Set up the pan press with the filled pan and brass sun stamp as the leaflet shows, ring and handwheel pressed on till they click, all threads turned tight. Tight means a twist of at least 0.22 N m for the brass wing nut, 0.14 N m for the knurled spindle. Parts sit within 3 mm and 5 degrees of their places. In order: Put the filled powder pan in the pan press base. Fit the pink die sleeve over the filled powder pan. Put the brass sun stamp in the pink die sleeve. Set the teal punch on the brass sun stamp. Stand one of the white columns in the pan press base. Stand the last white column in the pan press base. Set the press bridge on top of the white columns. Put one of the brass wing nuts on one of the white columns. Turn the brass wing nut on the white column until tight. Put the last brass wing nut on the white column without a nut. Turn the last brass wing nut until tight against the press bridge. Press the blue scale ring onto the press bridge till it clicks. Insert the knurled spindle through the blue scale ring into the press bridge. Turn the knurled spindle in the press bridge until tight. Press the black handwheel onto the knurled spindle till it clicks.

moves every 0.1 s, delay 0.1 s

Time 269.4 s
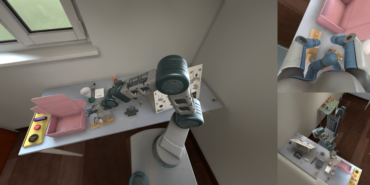C554 R431654318441581504506500600034t500473657i539500658m500526658r524500598e524555308 E494554

R500511500
hold
R501501500
hold
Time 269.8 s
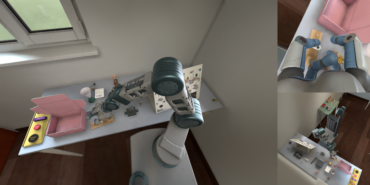C554 R431657318441581504506500600034t500473657i539500658m500526658r524500598e522556308 E494554

R500500500
R500504500
R501511499
R502520498
R501526498
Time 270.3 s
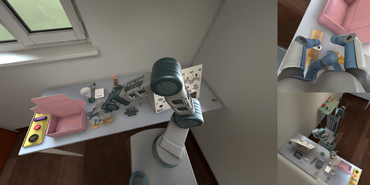C554 R431660318441581504506500600034t500473657i539500658m500526658r524500598e520557308 E494554

R501525499500499500500
R501519500
R500510500
R500504500
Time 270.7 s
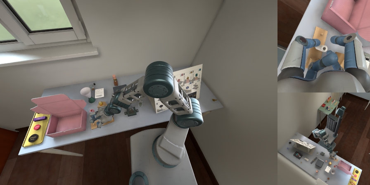C554 R431669318441581503505500600034t500473657i539500658m500526658r524500598e515561309 E494554

hold
hold
Rt500509500m500495501
hold
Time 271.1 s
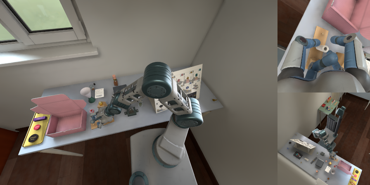C554 R431669318441581503505500600027t500478658i539500658m500524658r524500598e515561309 E494554

Rm500495501
Rm500495500
Rm500495500
Rm500495500
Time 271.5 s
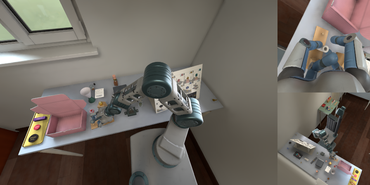C554 R431669318441581503505500600018t500482657i539500658m500519659r524500598e515561309 E494554

Rm500495500
Rm500495500
Rm500494499
Rm500492498
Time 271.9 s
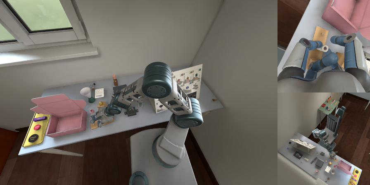C554 R431669318441581503505500600017t500481658i539500658m500517660r524500598e515561309 E494554

Rt500502499m500489496
Rt500504499m500488495
Rt500506498
hold
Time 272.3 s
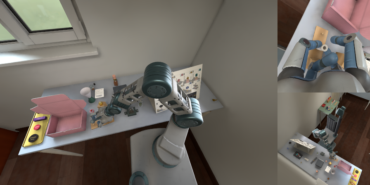C554 R431669318441581503505500600015t500480658i539500658m500514660r524500598e515561309 E494554

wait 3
Rt500503498m500498498
R500496500t500504497
R500488500t500506497m500498498
R501476503499502499500t500506497m500494497
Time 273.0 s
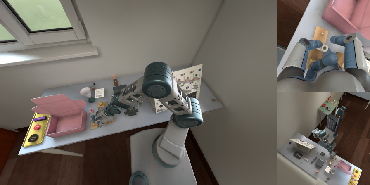C554 R431668318441581503505500600016t500481657i539500658m500516660r524500598e517560309 E494554

R505466509497504498500t500506498m500490496
R509465517495507496500m500488495
R515475527493512494500
R517485532492515493500
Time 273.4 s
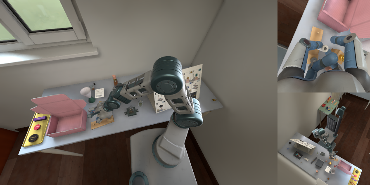C554 R434655323444583503513505599015t500482657i539500658m500516660r524500598e525554310 E494554

R518489535492516493500
R519490535493516493500
R519490535493516493500
R519490534493516492500
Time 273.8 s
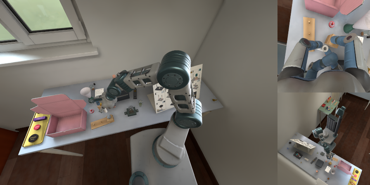C554 R443651337454589505536513592015t500482657i539500658m500516660r524500598e530553314 E494554

R519490534494517492500e505502508
R519490534495517493500
R521491533495517493500
R522491531495517493500
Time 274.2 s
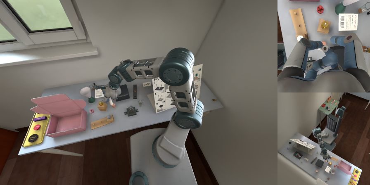C554 R452646352465593507559516579015t500482657i539500658m500516660r524500598e532553318 E494554

R525492528496518493500
R528493525497518494500
R531494523497518494500
R533495521497518493500
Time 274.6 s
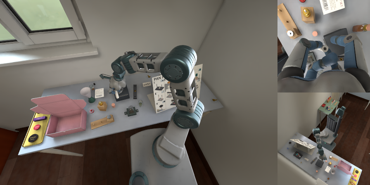C554 R463643363475597509578514560015t500482657i539500658m500516660r524500598e535552320 E494554

R535495519498518493500
R535495519498518493500
R536495519499518494500
R535495519500518494500
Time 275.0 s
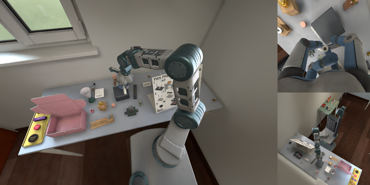C554 R478641371487599510593508537015t500482657i539500658m500516660r524500598e538551321 E494554

R535495518500518493500
R535495518500519493500
R535496519501519494500
R535495519502518494500
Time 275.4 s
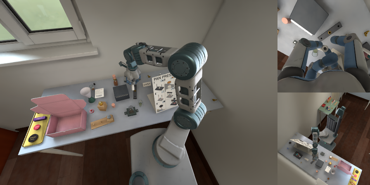C554 R494639378499599511599500511015t500482657i539500658m500516660r524500598e541551321 E494554

R535495519502518494500
R534495518502518494500
R535496519503518494500
R535496519504518494500
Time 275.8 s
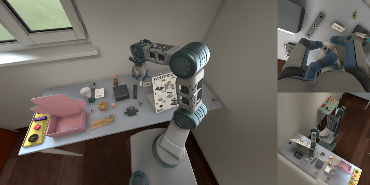C554 R509637386510599513598492484015t500482657i539500658m500516660r524500598e542551323 E494554

R535496519505518494500e500505507
R535495519505518494500
R536495518505517494500
R535496518506517494500
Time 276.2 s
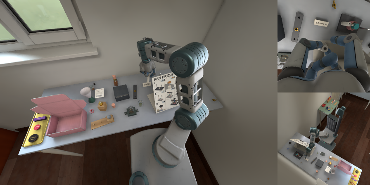C554 R526635395522596515588486455015t500482657i539500658m500516660r524500598e542553326 E494554

R534496519506517494500
R535496519507517494500
R535496519507517494500
R535496519508517494500
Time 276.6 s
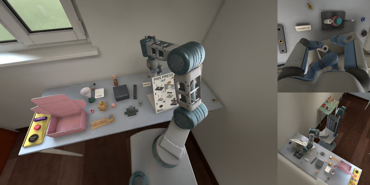C554 R540634402532593516575485436015t500482657i539500658m500516660r524500598e542554331 E494554

R535496519509517494500
R535495519509517495500
R535495519509516495500
R535496519510516495500
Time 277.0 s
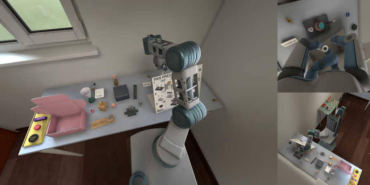C554 R555632409543589517556489418015t500482657i539500658m500516660r524500598e542557337 E494554

R535497519510516495500
R535499518510515495500
R533505518510514495500
R526511514509511496500
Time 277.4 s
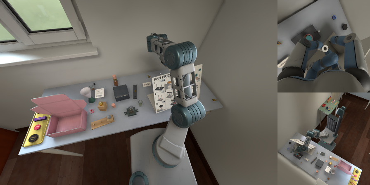C554 R570631417553583518535498406015t500482657i539500658m500516660r524500598e543561344 E494554

R515516508506506498500
R506514503503502499500
R501508501
hold
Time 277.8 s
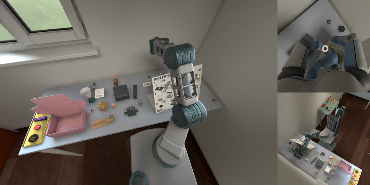C554 R577636420557580519527504404015t500482657i539500658m500516660r524500598e544564346 E494554

hold
hold
R504504506499500500500
R507509513498501499500
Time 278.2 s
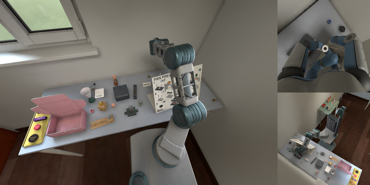C554 R577637421557580519527503404015t500482657i539500658m500516660r524500598e544565347 E494554

R508513517497501499500
R507514517497501500500
R505512510
R502510504
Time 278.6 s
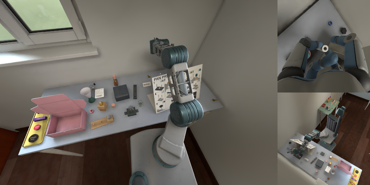C554 R580643427558580515525499403015t500482657i539500658m500516660r524500598e542571355 E494554

R500510500
R499513499
R500519500e503510502
R500524500
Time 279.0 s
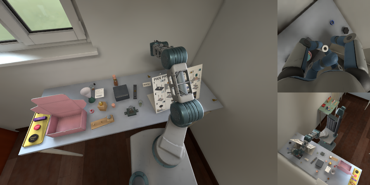C554 R580648427558580515526500403015t500482657i539500658m500516660r524500598e543573356 E494554

R500528500
R500528500
R500528500
R500527499
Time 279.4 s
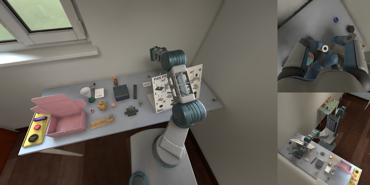C554 R580662427558580515525500403015t500482657i539500658m500516659r524500598e543578358 E494554

R500522499t500500501m500494497
R500515500m500492496
R500508500t500502499m500490495
Rt500504497m500489494
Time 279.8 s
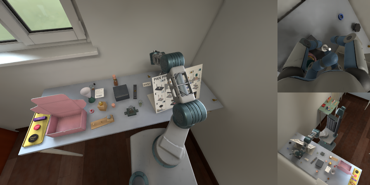C554 R580667427558580515526500403015t500480659i539500658m500514659r524500598e544582359 E494554

Rt500506496m500489494
Rt500508495m500489494
hold
Rt500492501m500505500
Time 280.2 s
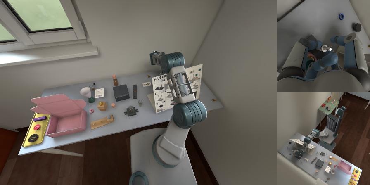C554 R580667427558580515526500403014t500481657i539500658m500514658r524500598e544582359 E494554

Rt500489501
Rt500488501m500505500
Rt500497501m500505500
Rt500504500m500505500
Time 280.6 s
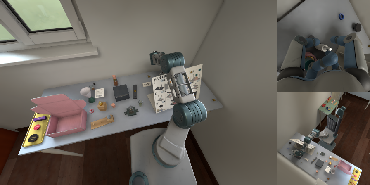C554 R580667427558580515526500403031t500470658i539500658m500520658r524500598e544582359 E494554

Rt500506500m500505500
Rt500504499
hold
hold
hold
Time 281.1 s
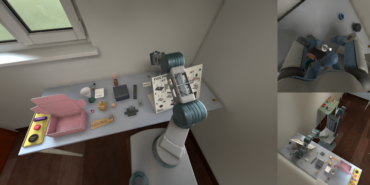C554 R580667427558580515526500403030t500475657i539500658m500524658r524500598e544582359 E494554

R496494499m500500499
R490486497
R482476495
R477469494
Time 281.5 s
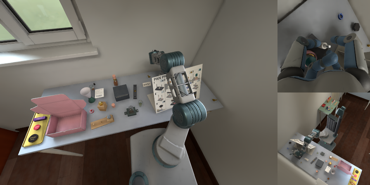C554 R576662426558580515526500403030t500475657i539500658m500524657r524500598e542578357 E494554

R476466494
R477468494
R482475495
R488483496
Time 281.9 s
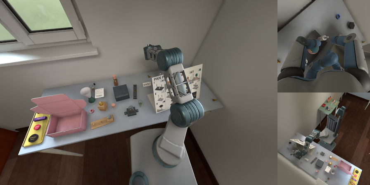C554 R566648423557580515526500403030t500475657i539500658m500524657r524500598e536572354 E494554

R495492498
hold
hold
hold
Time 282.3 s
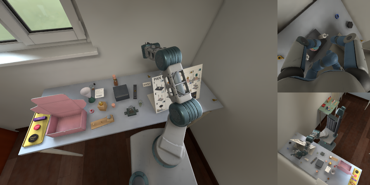C554 R565647423558580515526500403030t500475657i539500658m500524657r524500598e535571353 E494554

R500500500
R499498500499499500500t500486500m500515500r464500549
R497496499497496500500t500474500i512500500m500527500r429500559
R493494497494493501500t500472500i516500500m500528500r435500546
R489493495492490502500m500519500r446500518
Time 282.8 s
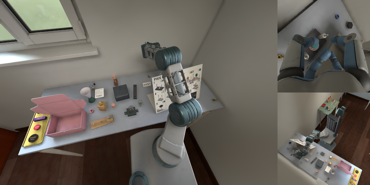C554 R564646423557581515529497404066t500456658i545500658m500542658r483500649e535570353 E494554

R485495494490487502500
R483498492489485502500t500498500
R482501491489484503500
R481503490489484503500
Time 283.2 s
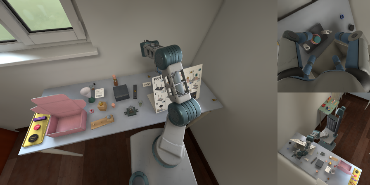C554 R557644420551585513550483415092t500444658i555500658m500555658r445500657e534567350 E494554

R482504490489485503500
R480505490490484503500
R480505490490484503500
R482504490491484503500
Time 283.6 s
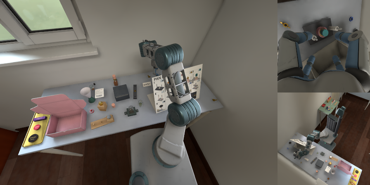C554 R548646415544589511569474432092t500444658i555500658m500555658r445500657e533565347 E494554

R481505490491484504500
R481505490491483504500
R481505490491483504500
R480505490492483504500
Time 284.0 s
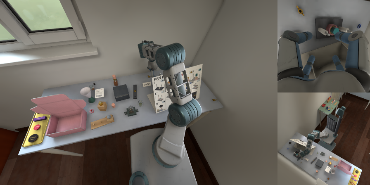C554 R541648412538592510583471452092t500444658i555500658m500555658r445500657e534563345 E494554

R481505490492483504500
R482505490492483504500e504500495
R481505490493483504500
R481505490493483504500
